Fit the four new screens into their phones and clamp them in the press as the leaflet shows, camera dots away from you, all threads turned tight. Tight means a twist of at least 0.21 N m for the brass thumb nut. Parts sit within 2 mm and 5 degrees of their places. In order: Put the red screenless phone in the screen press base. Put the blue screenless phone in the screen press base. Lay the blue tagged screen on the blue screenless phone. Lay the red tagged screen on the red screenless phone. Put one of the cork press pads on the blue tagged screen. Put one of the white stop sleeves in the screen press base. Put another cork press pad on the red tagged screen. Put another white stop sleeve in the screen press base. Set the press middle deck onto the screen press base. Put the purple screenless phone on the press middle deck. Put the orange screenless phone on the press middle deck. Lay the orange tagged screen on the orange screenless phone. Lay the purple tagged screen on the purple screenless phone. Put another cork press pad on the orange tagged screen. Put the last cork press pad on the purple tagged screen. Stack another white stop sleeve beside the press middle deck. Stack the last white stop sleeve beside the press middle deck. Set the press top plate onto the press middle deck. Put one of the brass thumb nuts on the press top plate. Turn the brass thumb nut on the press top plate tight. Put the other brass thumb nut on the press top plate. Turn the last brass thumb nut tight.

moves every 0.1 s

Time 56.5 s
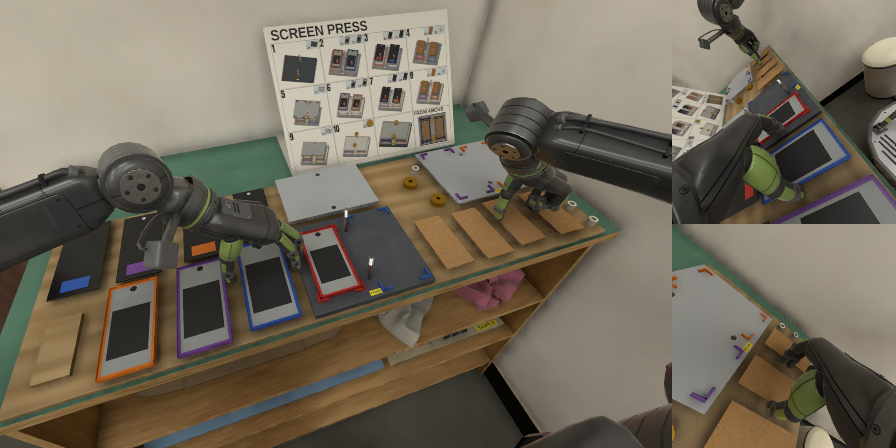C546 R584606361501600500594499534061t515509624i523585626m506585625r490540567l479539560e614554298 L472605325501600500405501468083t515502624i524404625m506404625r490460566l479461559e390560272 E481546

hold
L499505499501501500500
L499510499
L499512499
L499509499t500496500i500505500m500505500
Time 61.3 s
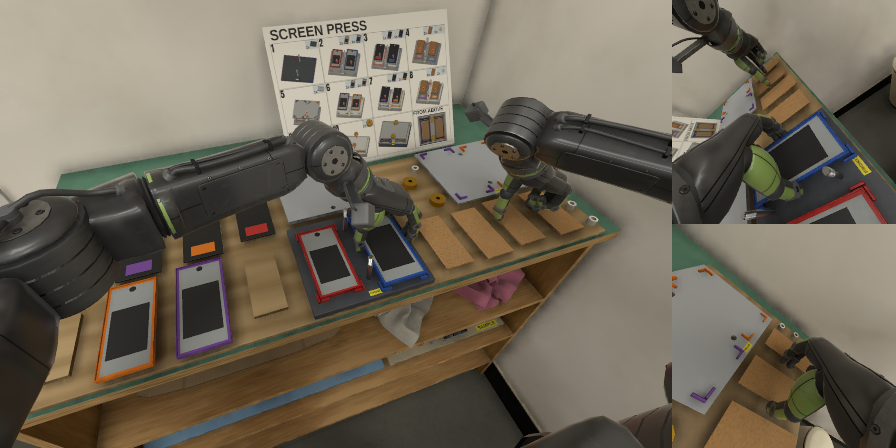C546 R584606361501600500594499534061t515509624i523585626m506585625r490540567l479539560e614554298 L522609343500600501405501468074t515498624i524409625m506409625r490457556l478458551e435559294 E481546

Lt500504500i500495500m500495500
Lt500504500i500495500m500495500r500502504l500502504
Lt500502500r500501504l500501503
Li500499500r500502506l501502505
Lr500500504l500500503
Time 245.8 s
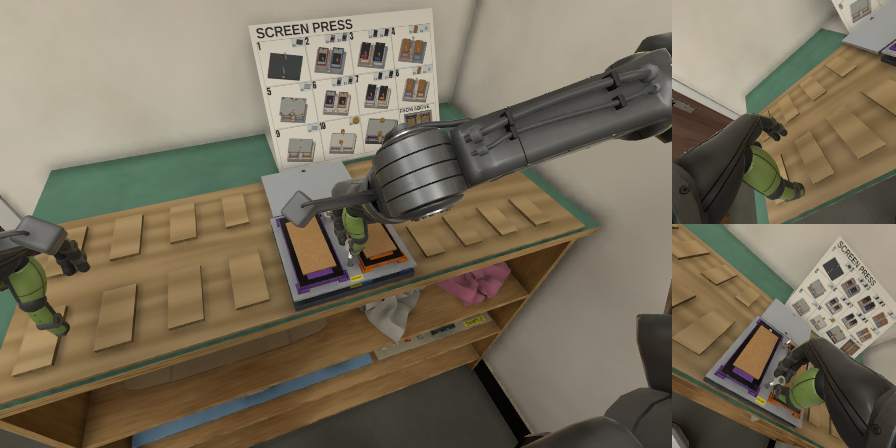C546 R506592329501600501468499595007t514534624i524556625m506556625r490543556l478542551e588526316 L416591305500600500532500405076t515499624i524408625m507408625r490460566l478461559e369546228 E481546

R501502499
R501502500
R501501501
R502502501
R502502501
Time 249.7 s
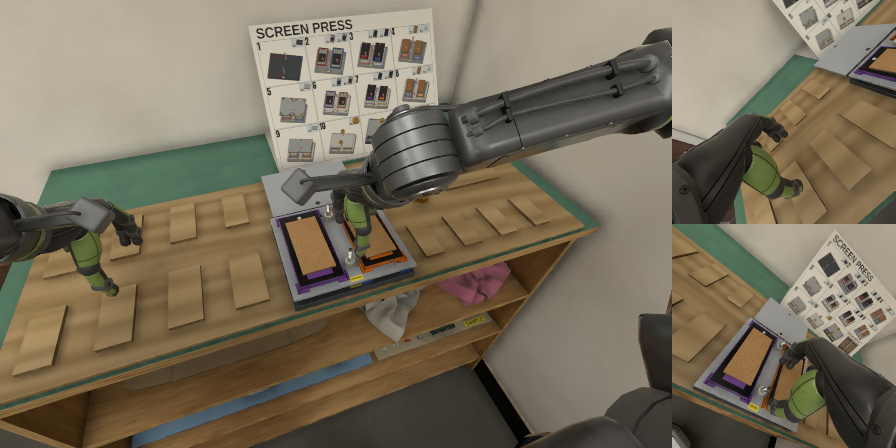C546 R507590335500600498475502597058t515511624i523583625m506583625r490541565l479539559e588526315 L428593321502600503508503400069t515495624i524411625m506411625r490460566l478461559e372547242 E481546

R502499550493523500500 L532503543505521499500e515499535
R502500553493524500500 L532502543505521499500e517502535
R503499552494524501500 L532502543505520499500
R503499552494525501500e475501512 L532502543505520498500
R503499552494525501500e470502513 L532502543505520498500
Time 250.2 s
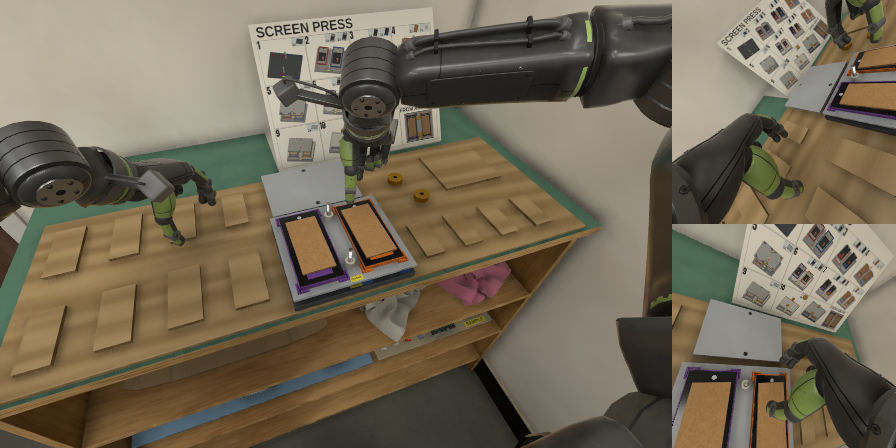C546 R508590362494599485519516597060t515509624i523584625m506584625r490541565l479539559e578527321 L445595345507599509470510405070t515495624i524411625m506410625r490460566l478461559e382548261 E481546

R503499551494523501500e467505513 L531502543505520498500
R503503542495520500500 L531503543505520499500
R502507531496516500500 L531502543505520499500
R501515518498510500500 L531501543505521499500
R501521508 L530502542505520499500
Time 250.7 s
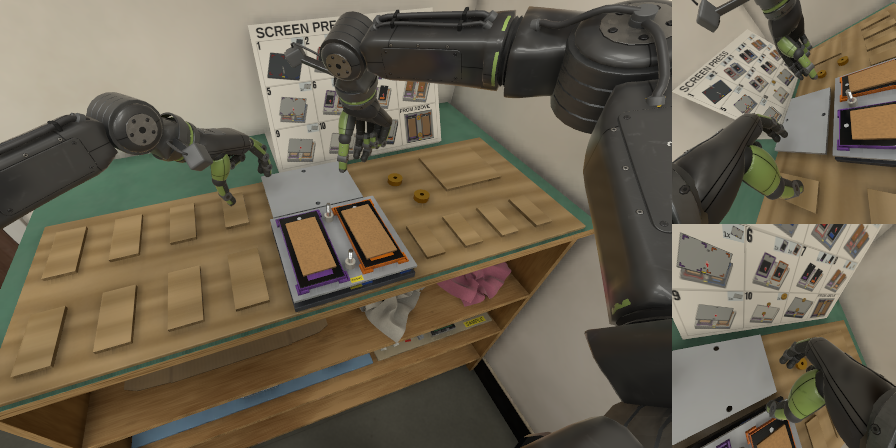C546 R508594382487597478549526583060t515509624i523584625m506584625r490541565l479539559e564531326 L462597368513598512437518424070t515495624i524411625m506410625r490460566l478461559e401556280 E481546

R501520502 L526504535504517498500
R500515500 L520506525504513499500
R499508499 L511509513503507499500
R499503498 L504511505
R499500498 L500508501
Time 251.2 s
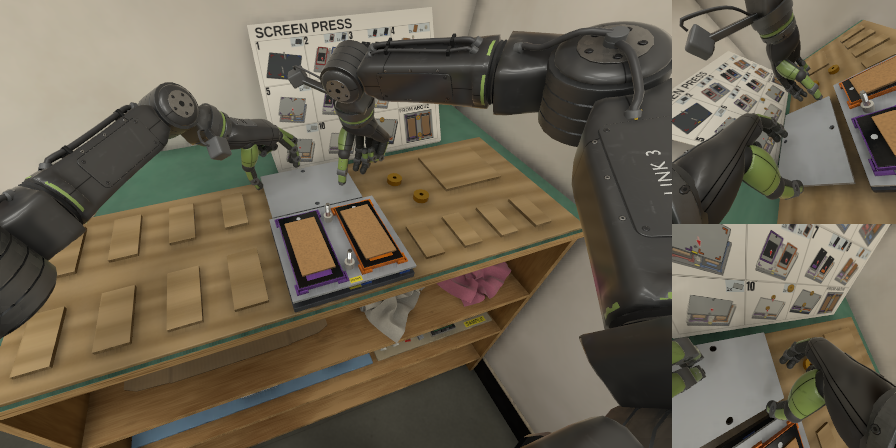C546 R508601383487597478549525583060t515509624i523584625m506584625r490541565l479539559e563535327 L471601381518597513424523439070t515495624i524411625m506410625r490460566l478461559e421562289 E481546

L500504499500500500500
hold
hold
hold
hold
hold
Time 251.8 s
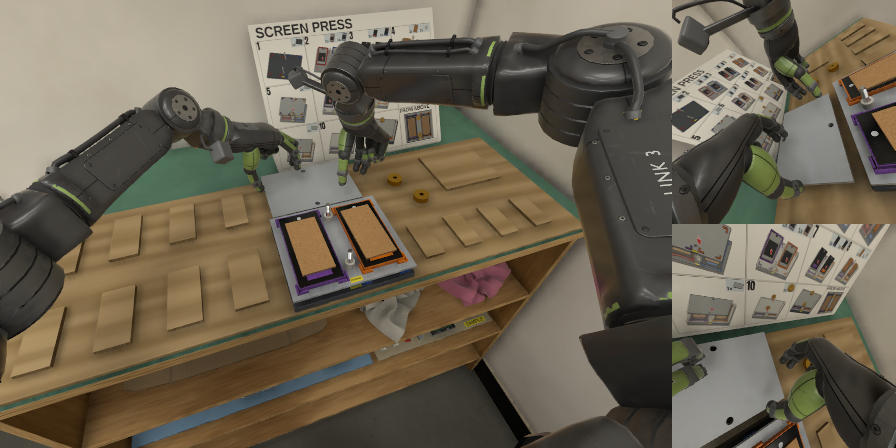C546 R508602383487597478550525583060t515509624i523584625m506584625r490541565l479539559e563535327 L472602381518597513424523439070t515495624i524411625m506410625r490460566l478461559e421563290 E481546

hold
hold
R498498498
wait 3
R500504499 L499504498
R500509499501500500500 L499509498501500500500
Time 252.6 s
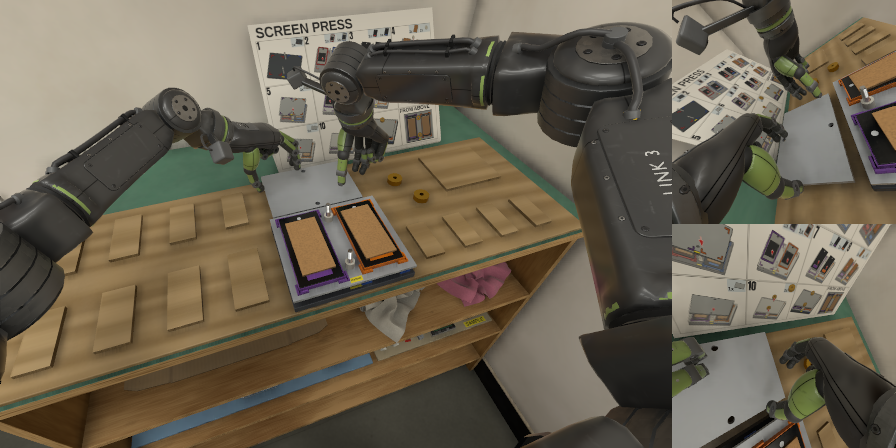C546 R508602383487597478549525583060t515509624i523584625m506584625r490541565l479539559e563535327 L472603381518597513424523439070t515495624i524411625m506410625r490460566l478461559e421563290 E481546

R500511499 L498511498
R499509499e497502501 L499510498
R499508499 L499509498
R499505499 L500506498
R497504497 L503503499
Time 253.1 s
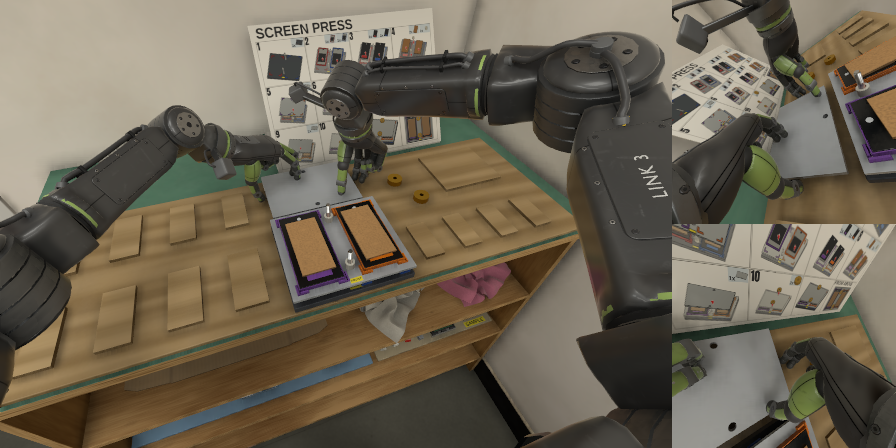C546 R508608383487597479550525583060t515509624i523584625m506584625r490541565l479539559e562537327 L471609381518597514424523439070t515495624i524411625m506410625r490460566l478461559e421567289 E481546

R494500496 L506500500
R492498496 L507499501
R491498496 L507499501
R492499497i501497500 L506499500t501496500
R494499497i502494500 L505499500t502493501
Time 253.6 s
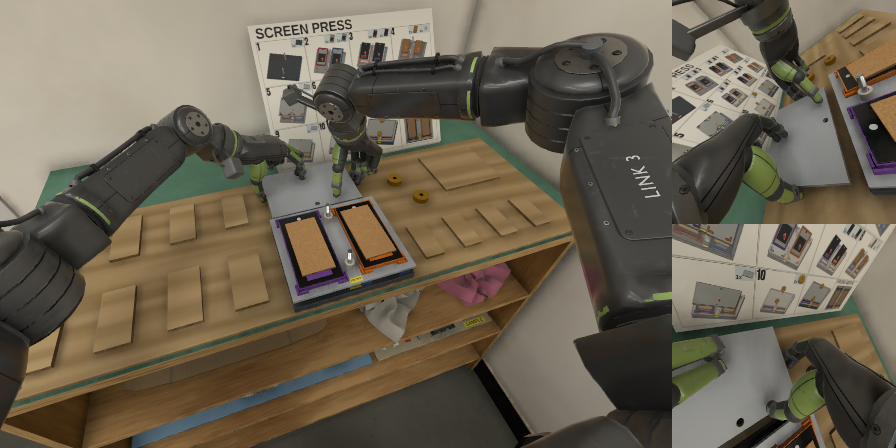C546 R505608382488597479550524583063t515509624i522590625m506584625r490541565l479539559e560538328 L474609382518597514424522439076t513502624i524411625m506410625r490460566l478461559e424567290 E481546

Ri502492501 Lt503491501
R495499498i503491501 Lt503489501
R495499498i503489501 Lt504487501
Ri503488500 Lt504486501
Ri503487500 Lt504485501
Ri503486500 Lt505483501
Ri503486500 Lt505482500
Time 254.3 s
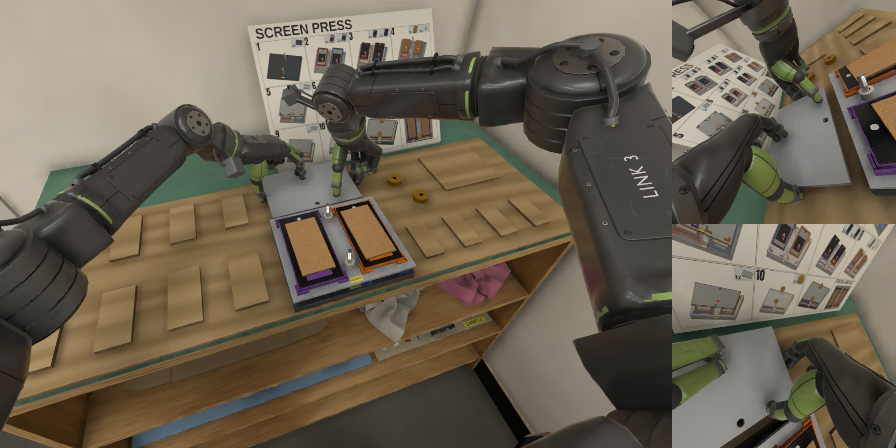C546 R505608382488597480551524583062t515509624i523589625m506584625r490541565l479539559e560538328 L474609382517598514424522439076t514502624i524411625m506410625r490460566l478461559e425566291 E481546

Ri502485500 Lt505481500
Ri502484500 Lt505481500
Ri502483500 Lt505480500
R493498497 L506497499t505480500
R493494496i502482499 L506494499t505479500
R493489496i501482499 L506488499t505478500
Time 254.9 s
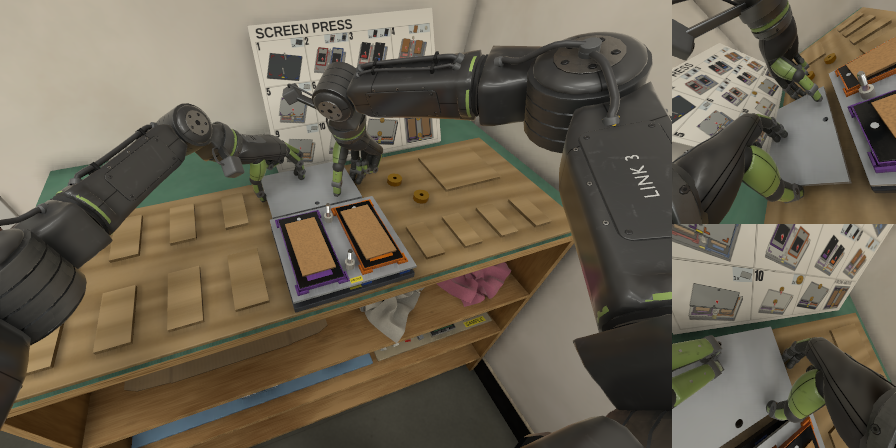C546 R506607382488597479552524582062t515509624i524587626m506584625r490541565l479539559e560537328 L473609382517598513424521439074t514500624i524411625m506410625r490460566l478461559e425566290 E481546

R493482496 L506480499t505477500
R493475496i501481498 L506474498t506477500
R493469495 L506468497t507476499
R493466495i501481498e498485496 L507465497t508475499e501480502
R495468490 L510466492t508475499
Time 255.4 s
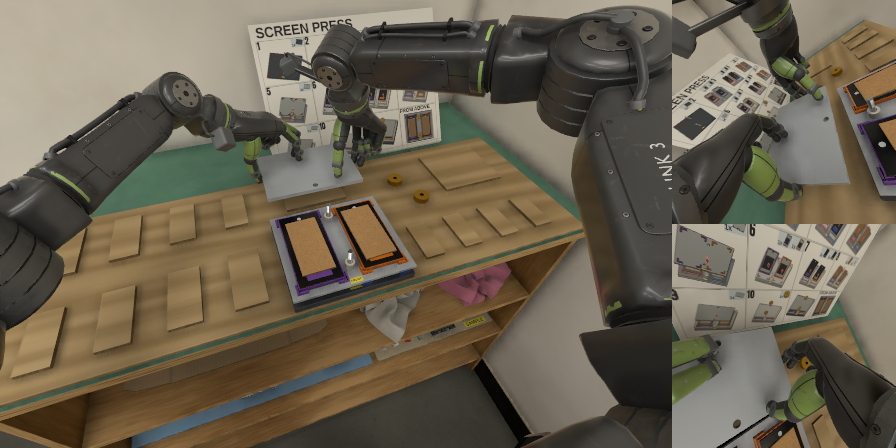C546 R506594382488597480552524582061t515509624i524586625m506584625r490541565l479539559e561532326 L473596381517598514424522439073t513499624i524411625m506410625r490460566l478461559e423560290 E481546

R497473482i501481498 L513471484t508475499
R501483469 L517481472t508474499
R505492459 L521490461t509474499
R507496453i500481498e526492490 L523495455t509473499
R508496452i500480498e525492489 L523496454e475491487
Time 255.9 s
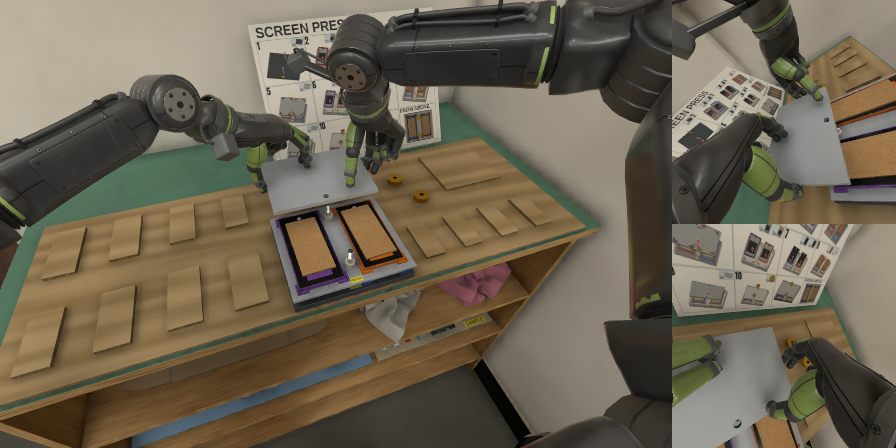C546 R512590365488597480552523582061t515509624i523586625m506584625r490541565l479539559e573526322 L479591364516598514424521439073t513499624i524411625m506410625r490460566l478461559e408556284 E481546

R509497452e524494489 L523496454t510472499
R509498453 L523496455t510471499
R507498457i502479498 L521496458t510470498
R505497463 L519496464
R502497472 L515496474t510469498
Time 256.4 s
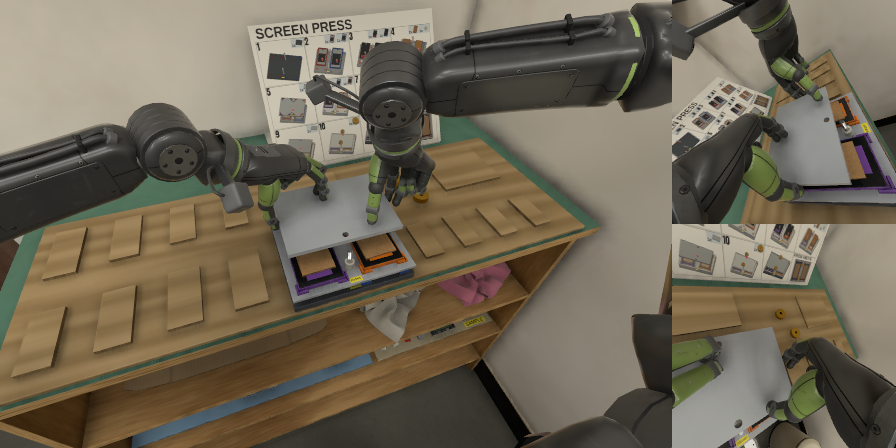C546 R520590344488597480552523582061t515509624i523586625m506584625r490541565l479539559e585525316 L486592344516598514423521439073t514499624i524411625m506410625r490460566l478461559e399551278 E481546

R499498480i502478498 L512496482
R496498488 L509496491t510469498
hold
Ri501477497
Ri501476497 L506495498t510469498
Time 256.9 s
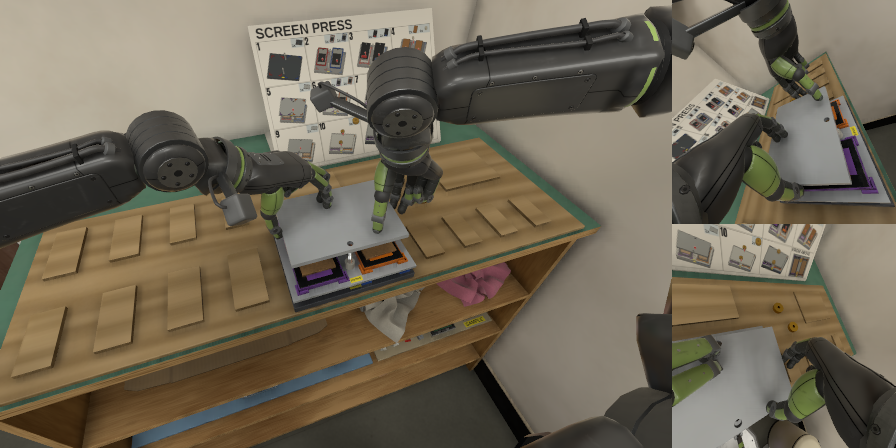C546 R521590341489597480552523582061t515509624i523586625m506584625r490541565l479539559e587525315 L487592341516598514423521439073t514499624i524411625m506410625r490460566l478461559e398550277 E481546

hold
hold
Ri501476497
hold
Ri501475497
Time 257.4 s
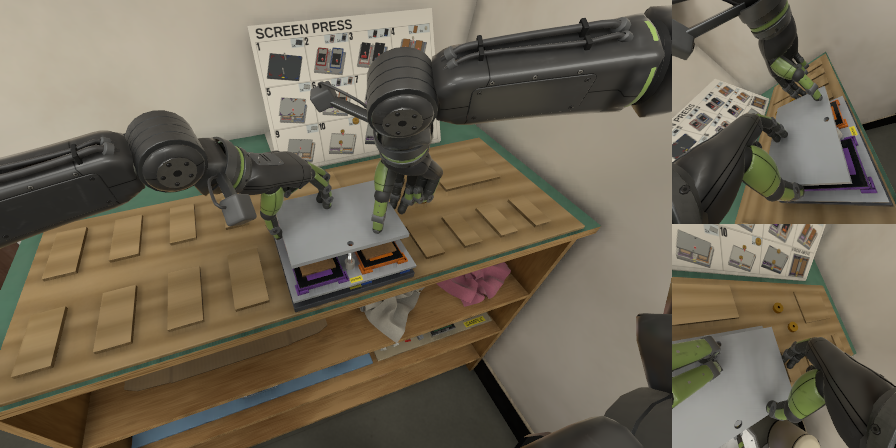C546 R521590341489597479552523582061t515509624i523586625m506584625r490541565l479539559e587525315 L487592341516598513423521439073t515499624i524411625m506410625r490460566l478461559e397550277 E481546

hold
R493498497i501475497 L506496499500500499500
R493500498499497501500 L507498500499500499500t510470498
R493503499497497501500 L507501501498500498500
R493505498497497502500 L507503501
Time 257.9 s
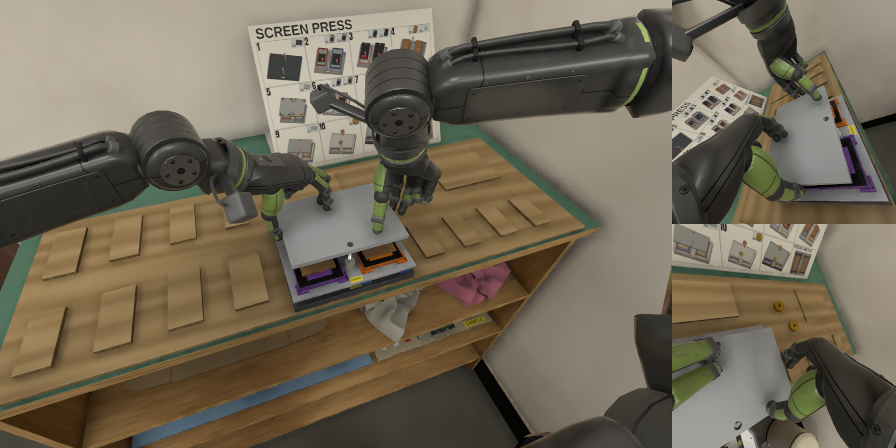C546 R521592342489597477552525581060t515509624i524585625m506584625r490541565l479539559e587526316 L487593341516598511423519439074t515500624i524411625m506410625r490460566l478461559e398551278 E481546

R493505497 L507503500499499498500
R493504497i501475496 L507503499
R492503497e497499501 L507502499
R492501497 Le504499503
hold
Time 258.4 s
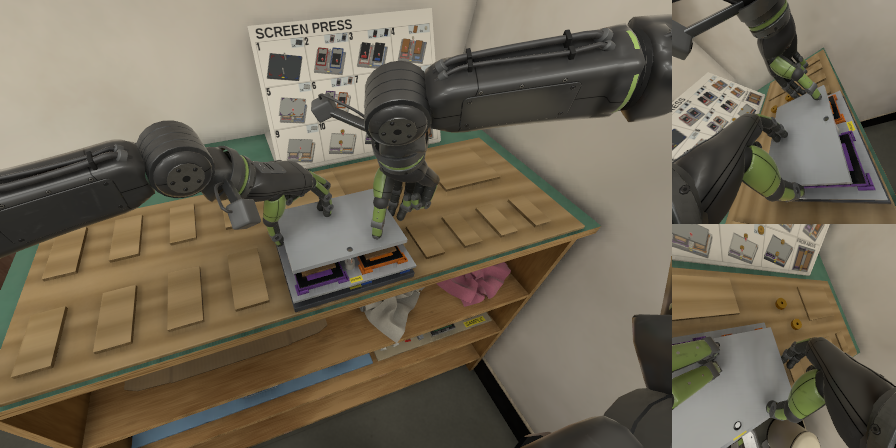C546 R521595342489597476553526581060t515509624i524584625m506584625r490541565l479539559e586526316 L487596341516598510423518438074t515500624i524411625m506410625r490460566l478461559e399553278 E481546

L507495499
R493498496 Lt509470499
hold
Lt509470499
Ri500476497
R492498497
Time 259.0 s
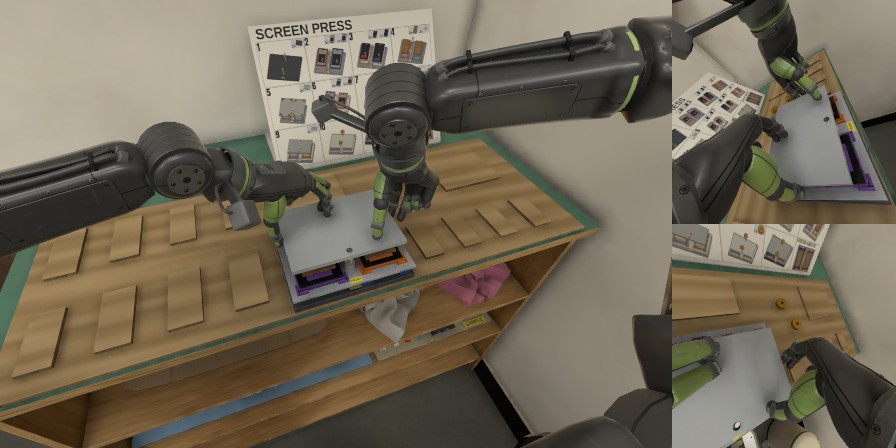C546 R521595342489597476552526581060t515509624i524584625m506584625r490541565l479539559e586526316 L487597341516598510423518438075t515501624i524411625m506410625r490460566l478461559e398552278 E481546

R492502497 L507499499
R492505496 L507503499
R493506496i499477496 L506504499
R493505497 L506503500t509468498
hold
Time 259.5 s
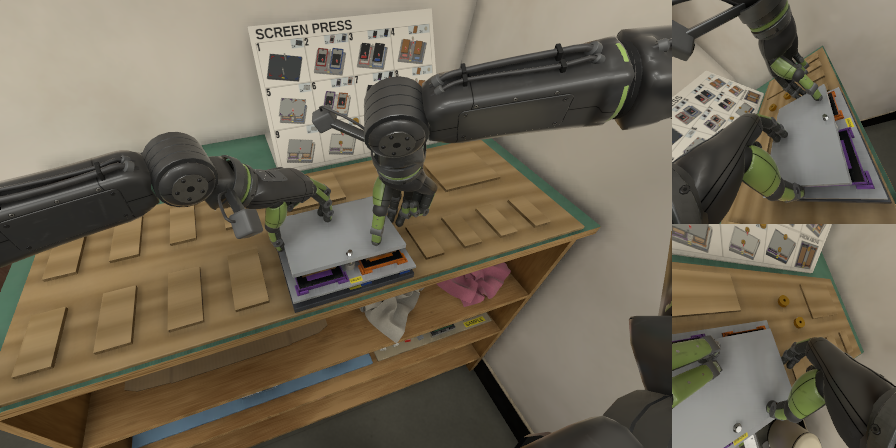C546 R521598342489597476552526581059t515509624i523583625m506584625r490541565l479539559e586528317 L487600341516598510423519438075t515501624i524411625m506410625r490460566l478461559e399554278 E481546

R492499496 L507498499
Ri501478497 Lt508468498
Ri501478497
Ri501478497
hold
R493497497i502479497 L506495499
R494498498 L505496498t509468498
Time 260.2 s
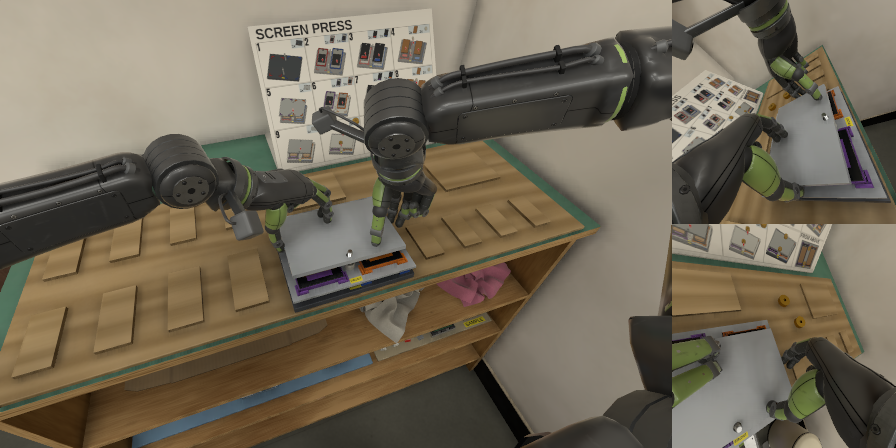C546 R521599342489597476552526581060t515509624i523583625m506584625r490541565l479539559e586528317 L487600341516598510423519438074t514500624i524411625m506410625r490460566l478461559e399554278 E481546

R495499500500496502500 L504497498501499498500
R496500500 L503498497
R497500500 L501498497
R497500500 L500498498
R498500500i500483497 L500498498
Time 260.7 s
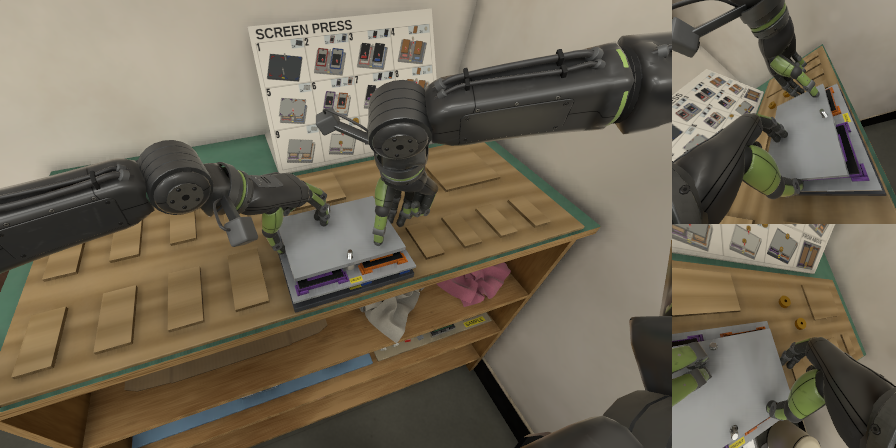C546 R522600343489596476551526582057t515509624i525579625m506584625r490541565l479539559e587529317 L486601340516598510424519438067t516493625i524411625m506410625r490460566l478461559e397555277 E481546

R499499500i500485498 L499497497t507476498
R499498501i500487498 L498496497t506478498
R500497501i500490499 L497496496t505482498
R501496502i500492499 L496495496t504485498
R502491502i500495499 L496490497t503489498
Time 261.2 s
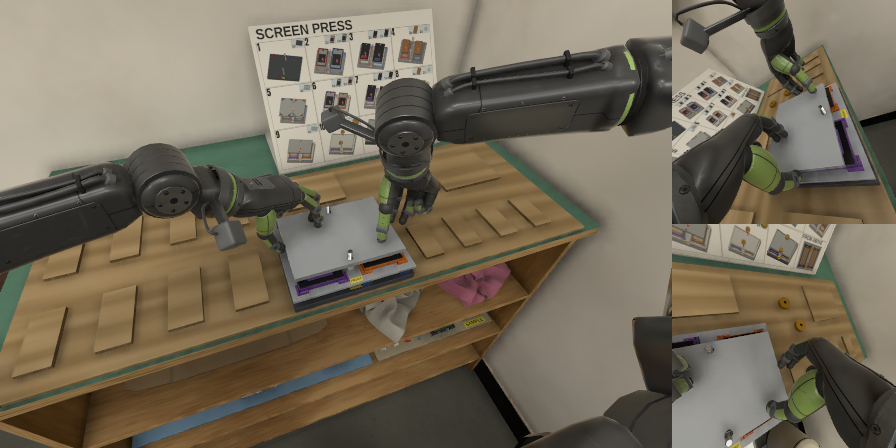C546 R523599345488596476550527583054t515510624i525572625m506584625r490541565l479539559e589530316 L483601339517598511424520438056t519482624i524411625m506410625r490460566l478461559e395556275 E481546

R502485501i500499500 L496484497t502494499
R503481501i500503501 L495480497t501499500e497487496
R503479502i499511501e503492494 L494479497t496514501
R503481502i499511500 L495481497t495517501
R502485501i499509500 L496486497t496514500
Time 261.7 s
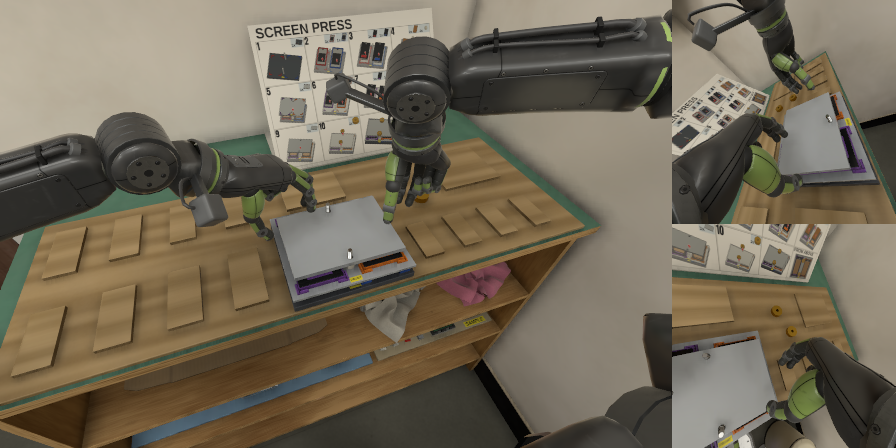C546 R525590346488596476549527583058t515510624i524582625m506584625r490541565l479539559e591526314 L481591338517598511424520438065t516491625i524411625m506410625r490460566l478461559e393550274 E481546

R501493500 L497493498
Lt499503500
hold
hold
hold
R502499503501492501500t500506500i500495500m500495500 L493497495
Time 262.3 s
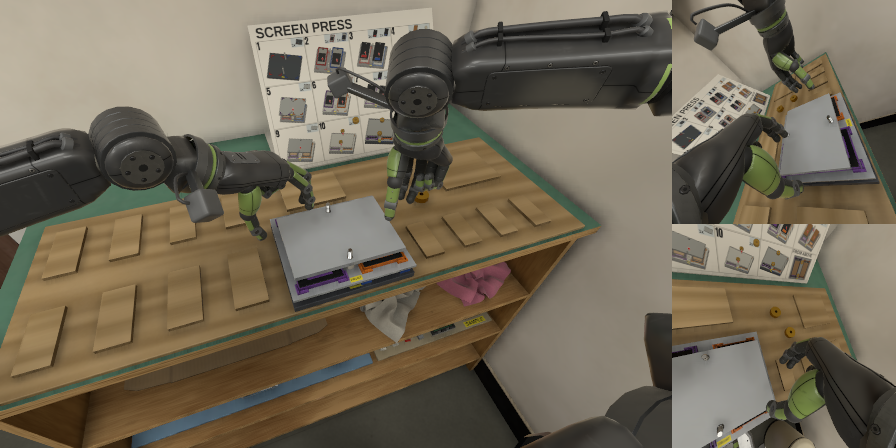C546 R525589346488596476549527583060t515510624i524584625m506584625r490541565l479539559e591526313 L481590338517598511424520438070t515495625i524411625m506410625r490460566l478461559e392549273 E481546

R504499507502483501500 L484494491499500501500
R506500510503475502500t500505500i500495500m500495500 L471495484498499502500
R507500513504471503500t500504500i500495500m500495500 L462497479498500503500
R508500514505469503500t500504500i500495500m500495500 L455498476498500504500
R508500514505468503500t500500499i500499500m500499500e520513488 L453499475497500504500e476499464
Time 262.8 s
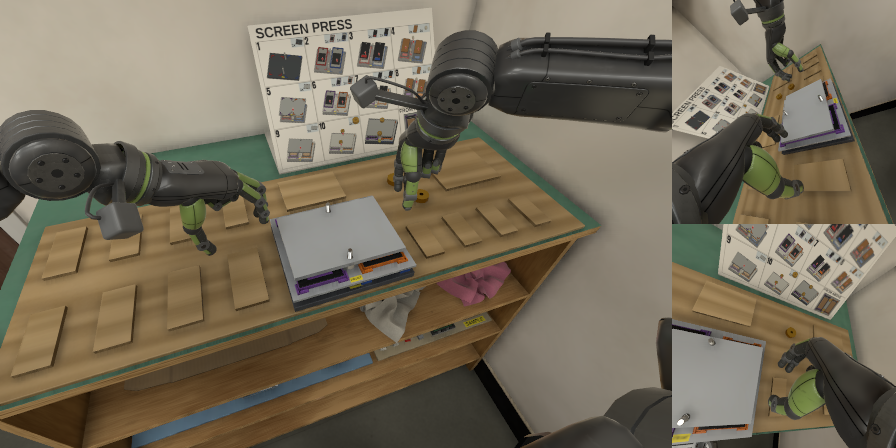C546 R529590354496597478500522597043t515518624i524575625m506575625r490541565l479539559e601533309 L462588328512599508424514437070t515495625i524411625m506410625r490460566l478461559e382549261 E481546

R508501514504469503500t500505500i500497500m500498500e517512488 L453499474497500504500e476499464
R509500514504469503500t500499500i500499500m499500500e515512490 L453499475497500504500e480501462
R509501514504468503500t500505500i500497500m500497500 L453499475497500504500e482503462
R509500514505468503500t500499500i500501500m500499500 L453499475497501504500e485501462
R509501514505468503500t500500501i500501500 L453500474497501504500
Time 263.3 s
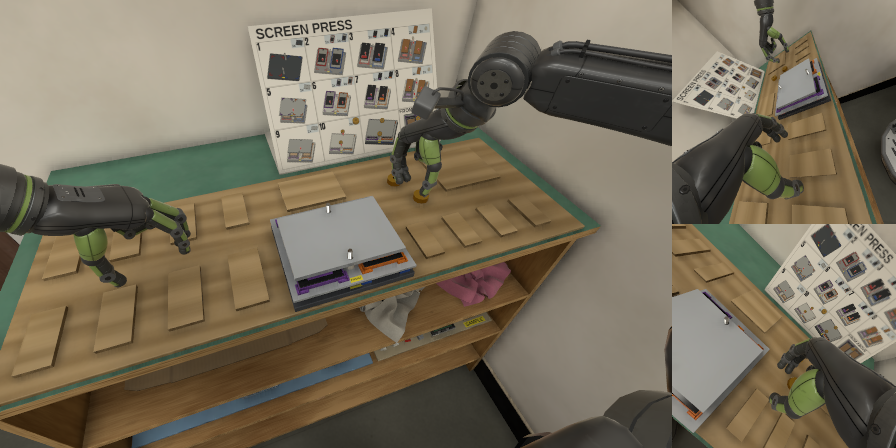C546 R534590362502599484444514582039t515520624i524574625m506574625r490541565l479539559e608539304 L436588315505600503423506437070t515495625i524411625m506410625r490460566l478461559e372549241 E481546

R509500513504469503500t500499500i500501500m500501500 L454499475497500503500
R510500514504469503500 L456499477497500503500
R510501514504468503500 L461500480498500503500
R509501514505468503500 L473504486498500503500
R509501514505468503500e488503513 L486508492
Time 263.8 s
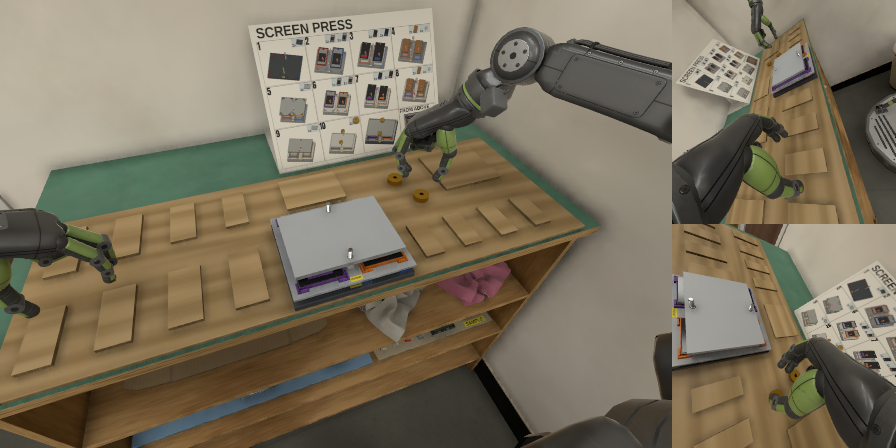C546 R539591371502600493407505537040t515520624i524575625m506575625r490541565l479539559e606544307 L417590305500600500423500437070t515495625i524411625m506410625r490460566l478461559e368551224 E481546

R509501513504468503500e484502516 L495506497
R508502510504469503500e484505515
R507506509504475503500e484506515
R506511508503482502500
R505518505502490500500
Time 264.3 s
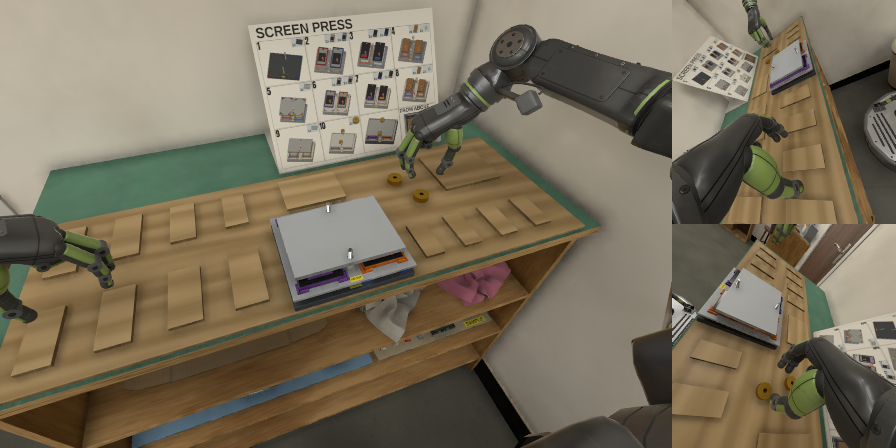C546 R543595377499600500400499493040t515519624i524575625m506575625r490541565l479539559e599546314 L416591305500600499423500437070t515495625i524411625m506410625r490460566l478461559e368552223 E481546

R503523503
R501522501
R500517500
R500509499
R500503499
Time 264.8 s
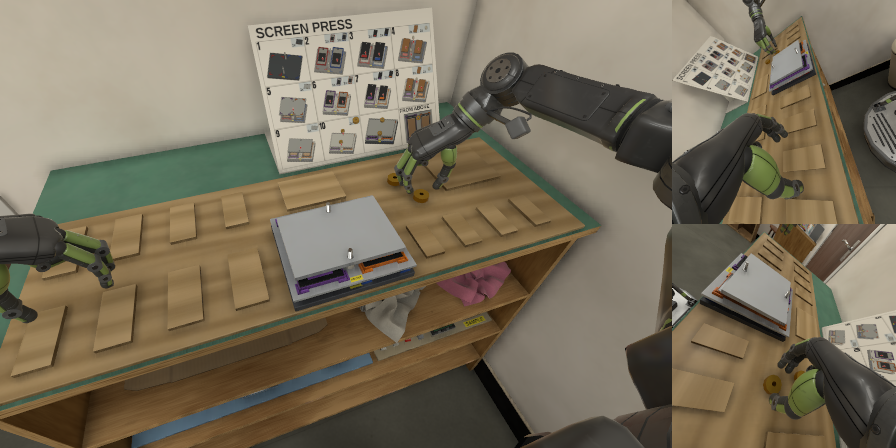C546 R543604377500600500400500492040t515519624i524575625m506575625r490541565l479539559e597550315 L416591305500600499423500437070t515495625i524411625m506410625r490460566l478461559e368552223 E481546

R500500499
hold
hold
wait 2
R501506498
R502512498500500501500t500506500i500494500m500494500
